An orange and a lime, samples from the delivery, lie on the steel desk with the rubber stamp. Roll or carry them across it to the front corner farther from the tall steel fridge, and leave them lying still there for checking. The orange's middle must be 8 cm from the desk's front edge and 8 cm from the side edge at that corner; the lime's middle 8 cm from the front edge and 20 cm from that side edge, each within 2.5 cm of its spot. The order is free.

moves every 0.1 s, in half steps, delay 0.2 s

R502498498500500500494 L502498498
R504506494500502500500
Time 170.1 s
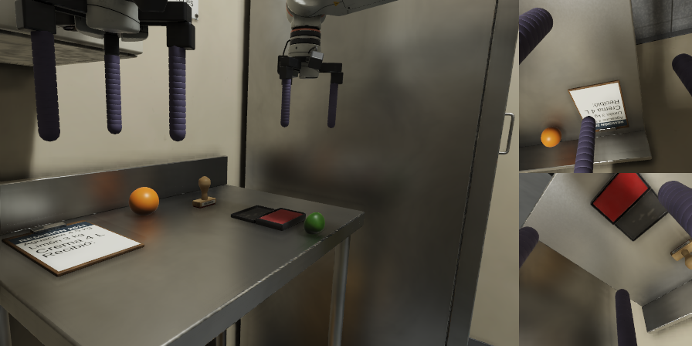C511 R521507435500600500443500418116e604438381 L462508339500600500443500418116e536435274

R509520487500506502480
R514540479498514504500
R518556471498522506487
R520562468499528508500
R520562468497532508488
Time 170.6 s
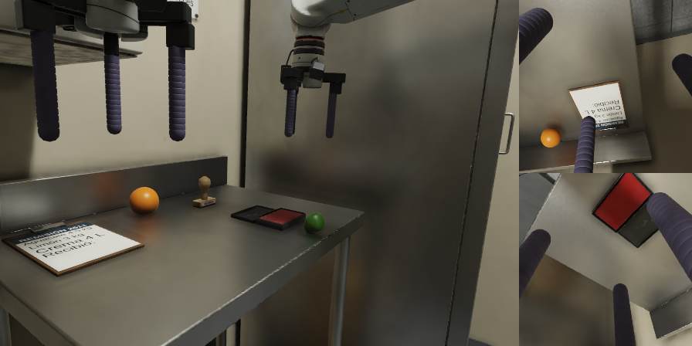C511 R524515431497600499435498424084e607435377 L462508339500600500443500418116e536435274

R520560468497534508500
R518560469497532508500
R520564466499530508500
R522568466499530508500
R520558470498522506500
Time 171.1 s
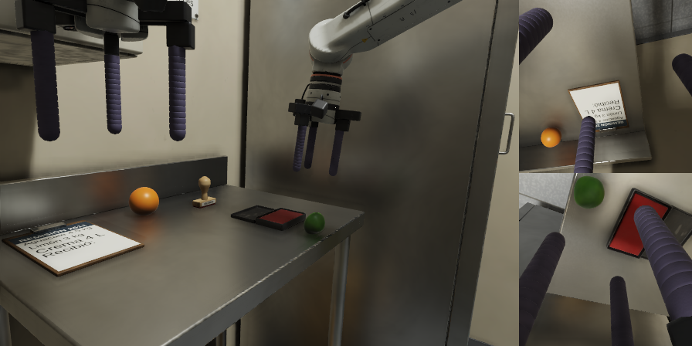C511 R528534423489599499416490447072e610432370 L462508339500600500443500418116e536435274

R514542477498510504500
R509522487500504502500
R506508494
hold
hold
